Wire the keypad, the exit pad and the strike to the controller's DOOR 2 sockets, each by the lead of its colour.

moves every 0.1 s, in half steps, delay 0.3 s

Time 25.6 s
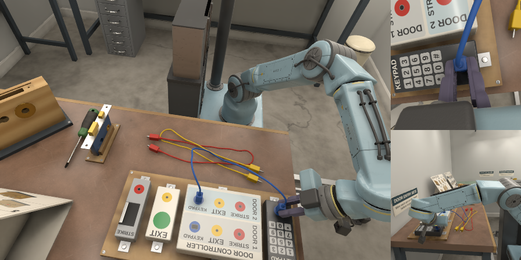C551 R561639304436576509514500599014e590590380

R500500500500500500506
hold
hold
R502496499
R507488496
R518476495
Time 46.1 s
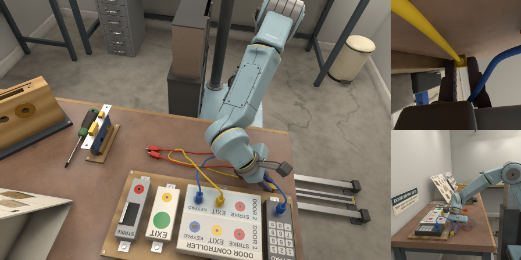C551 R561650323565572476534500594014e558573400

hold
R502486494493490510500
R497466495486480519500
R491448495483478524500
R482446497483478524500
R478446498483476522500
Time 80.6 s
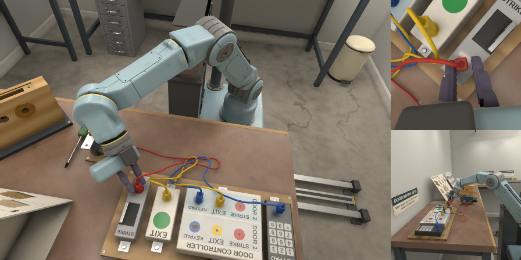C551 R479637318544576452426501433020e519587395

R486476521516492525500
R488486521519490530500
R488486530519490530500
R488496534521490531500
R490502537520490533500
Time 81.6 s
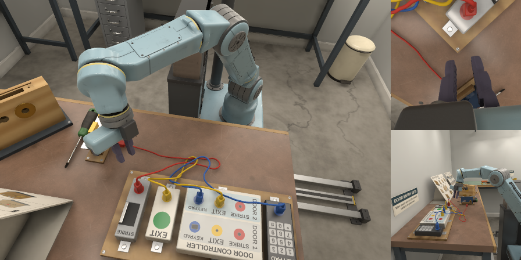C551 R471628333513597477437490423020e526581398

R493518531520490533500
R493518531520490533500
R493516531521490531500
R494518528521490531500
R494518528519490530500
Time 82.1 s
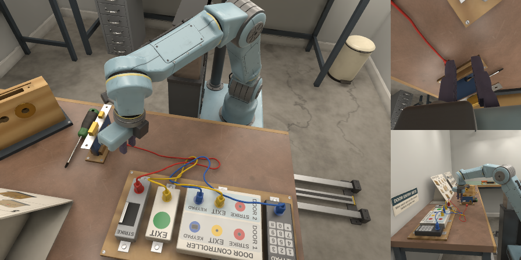C551 R469633342485599495448488416020e536576401

R494520528519490530500
R493522525519490530500
R493522525520490533500
R494522523520490533500
R493520519520490533500
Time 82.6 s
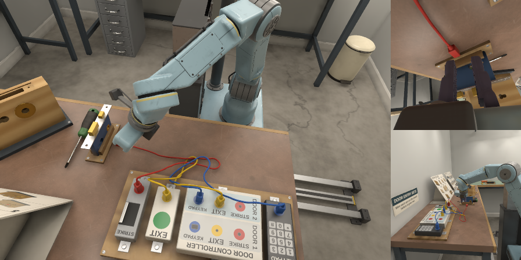C551 R467637351457590510459490409020e545573403

R492518514519490530500
R491514510518492526500
R492508506513494520500
R496504501507496512500
hold
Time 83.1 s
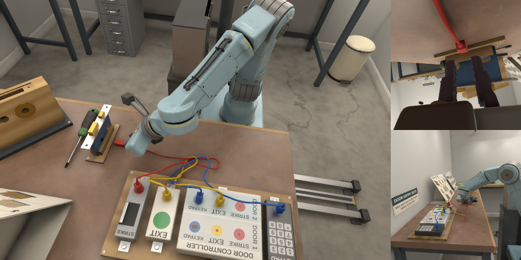C551 R465643356431570519470497405020e552573400

hold
R490510499500494500500
R479520500500486500500
R472522503
R474518503
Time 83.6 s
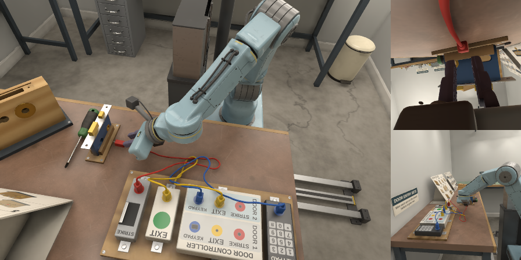C551 R464644357424562521474500404020e554574397

R481518503
R484512504
R491506502
R496504501
R498502501500500500480
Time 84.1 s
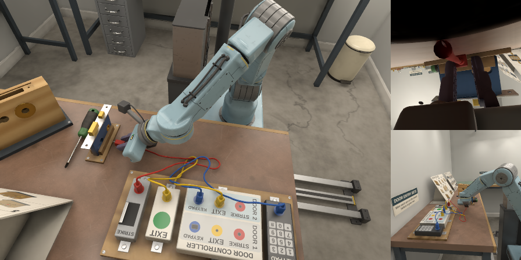C551 R458649357423562516480500402020e551576395

hold
hold
hold
hold
hold
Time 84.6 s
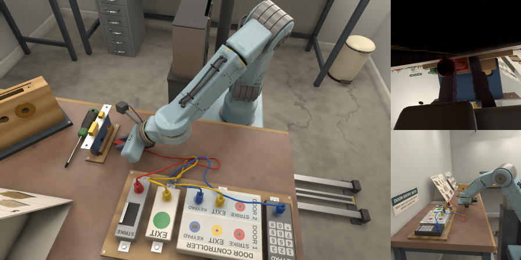C551 R457650357423562516480500402015e551577394

hold
hold
R513472497494506486500
R529440492487510473500
R546422484482510468500
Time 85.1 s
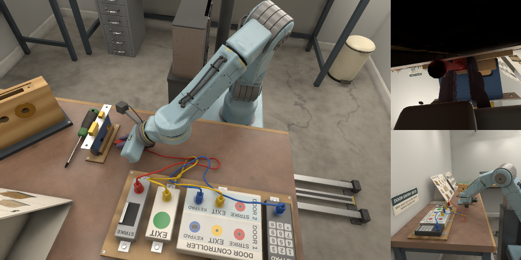C551 R457650357423562516480500402014e551577394

R556424472482510468500
R564428466482512468500
R567436461482512468500
R572442458482512468500
R574446456482512468500
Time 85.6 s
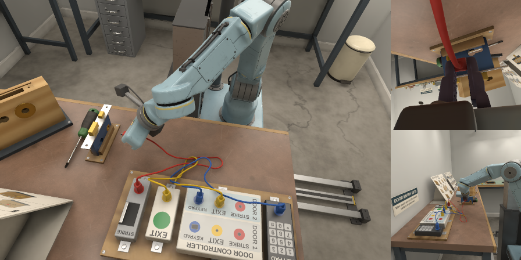C551 R468633353442580512471493405014e550571405

R578450451482512468500
R580454450484512468500
R583460448484512468500
R583466447482512468500
R583474447481512470500
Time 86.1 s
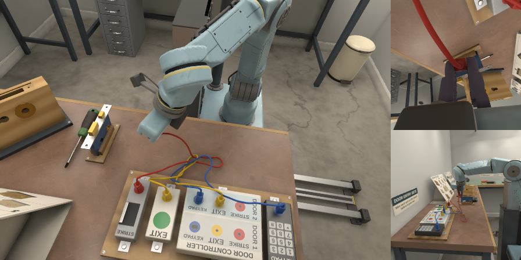C551 R488618341469595501457488410014e551570407

R586478443481512470500
R589486442482512468500
R586496443482512468500
R589512442482512468500
R584526445482512468500
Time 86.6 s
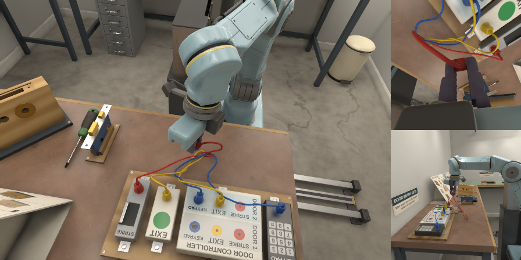C551 R509610328495599488446487417014e552571404

R572546450482512468500
R562564457481510470500
R544572471481512470500e493498509
R526572482481512470500
R510556493485510473500
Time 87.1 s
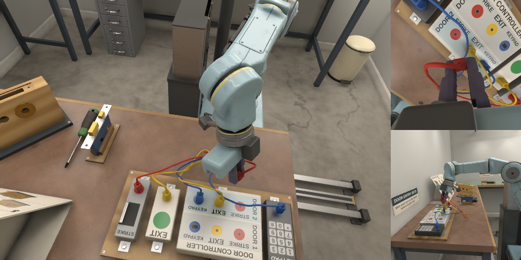C551 R534617312524592470433493426014e555572402

R505540495487508480500
R501522498493506490500
hold
hold
R499500502500500500500
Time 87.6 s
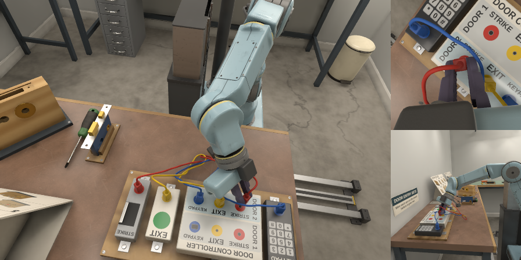C551 R540631308541579455426500433014e552572403

hold
R498502499
R498506499
R496512499
R498514499
R498514499
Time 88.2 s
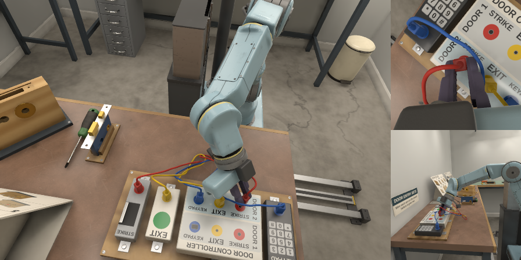C551 R539632308541579454426500433014e552572403

R500512500
R500510500
R502508501
hold
hold
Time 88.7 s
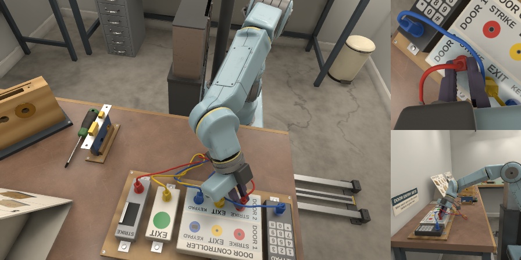C551 R539635308541579454425500433014e552572402

R502510501
R502518501
R502522501
R502524501
hold
hold
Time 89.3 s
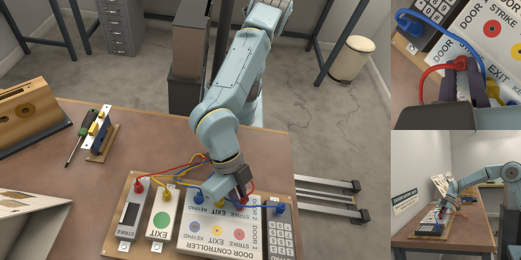C551 R539636308541578453425499433014e552572402

R502512501
R502506501
R502502501
R502498501
hold
hold
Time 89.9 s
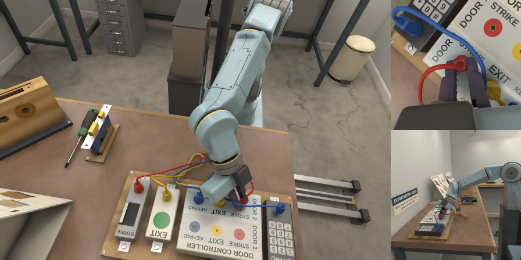C551 R539637308541578453425500433014e551573402

R502498501501500498510
R502498501501498498506
hold
R498500499500500500500
R497496503
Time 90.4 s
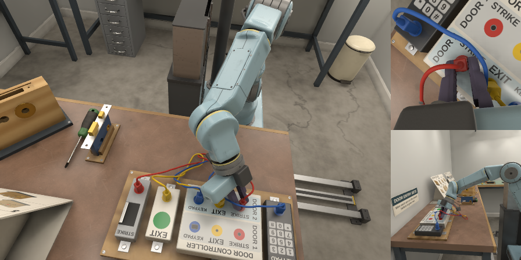C551 R539637308542579454426501433019e552573402

R495490509
R489478518
R481462524
R476450527
R475442528501500502500
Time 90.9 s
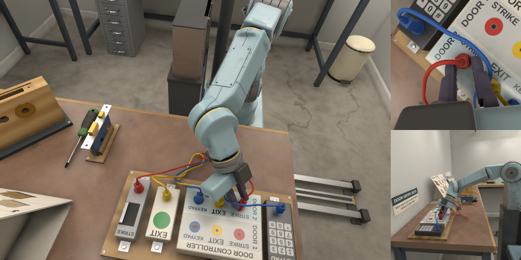C551 R539635309542579455426501433020e551572403

R475434528503500503540
R477428525503500503540
R480426521503500503540
R483430518503500503540
R487442515
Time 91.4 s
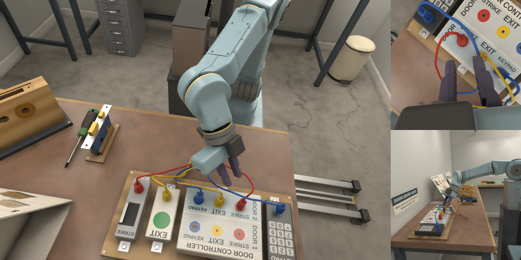C551 R532620317541580455426501433026e551570410

R491458510502500501500
R495476505
R498492501
hold
hold
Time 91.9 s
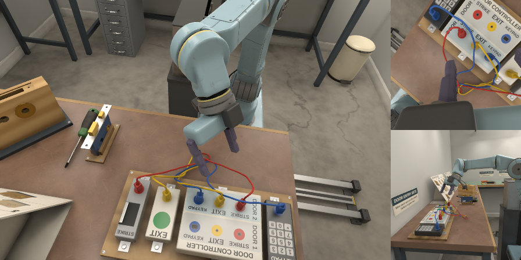C551 R528604321539581457426501433072e551569412

hold
hold
hold
hold
hold
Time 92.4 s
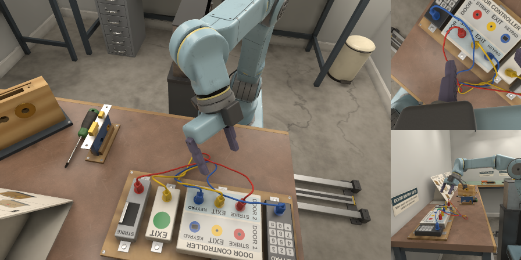C551 R528604321539581457426501433072e551569412

hold
hold
hold
hold
hold
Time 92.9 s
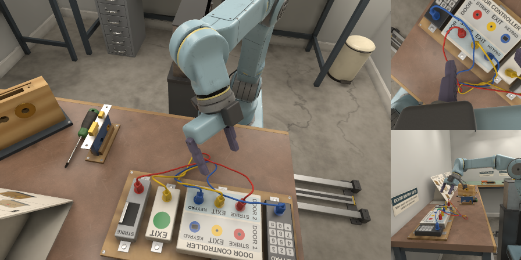C551 R528604321539581457426501433072e551569412

done
